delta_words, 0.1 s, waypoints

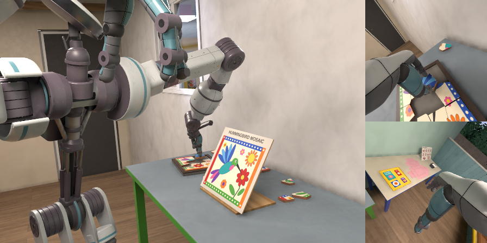R -61 -9 416, 0 100 0, 75 0 -66, 119, tips 21 -14 152, 30 130 154, 6 130 155. L 67 475 1739, 13 99 3, 17 0 -99, 18, tips 21 -33 153, 23 -87 155, 9 -55 79. Base. Camera 538, -1 16 99, 100 6 0

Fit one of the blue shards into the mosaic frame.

R right 0 tipaway 0 L down 11 near 2 tipaway 0 close 15t502482495i502517496m500500500 B500500500
